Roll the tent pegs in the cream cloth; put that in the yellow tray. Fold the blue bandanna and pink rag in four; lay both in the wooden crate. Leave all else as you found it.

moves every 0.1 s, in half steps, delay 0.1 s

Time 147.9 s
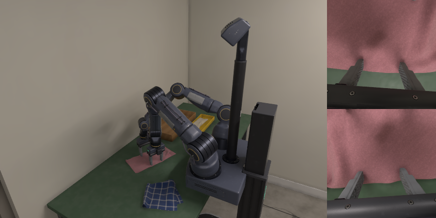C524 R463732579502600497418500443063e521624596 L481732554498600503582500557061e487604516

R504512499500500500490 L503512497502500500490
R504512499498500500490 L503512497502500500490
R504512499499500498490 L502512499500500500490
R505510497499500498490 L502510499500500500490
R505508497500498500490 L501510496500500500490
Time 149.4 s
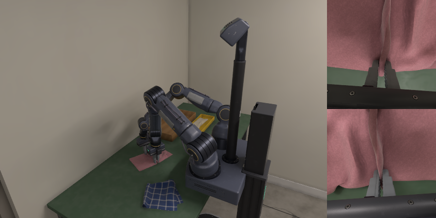C524 R463731579503600497418501442004e521623596 L481731554497600504582500558011e487602516

R502466499 L502468499500500500494
R502462499 L500462500
R502464499 L500464500
R500474498 L502474499
R500482500 L502484499
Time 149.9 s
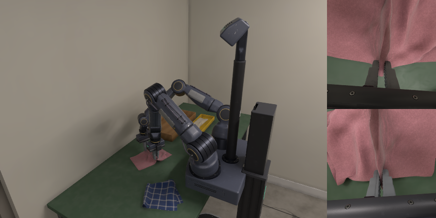C524 R464723579503600497418501442004e523618596 L481723554497600504582500557011e488597511

L502492499
hold
R502500499
hold
R502498500 L500498500
R505490503498502500500 L501490502500502500500
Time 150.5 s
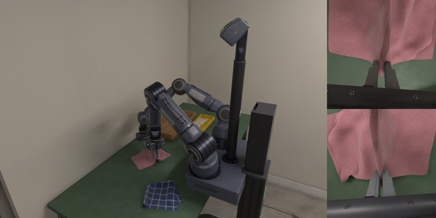C524 R463721579503600497418501442004e524617596 L481721554498600504582500558011e489596510

R508478508498506500500 L503478505502506500500
R515460516498510500500 L506460510502510500500
R519444523498514500500 L509444514503514503500e501476469
R525430533496520499500 L509432521503520503500e504474466
R532426538497526497500 L508428527504524501500
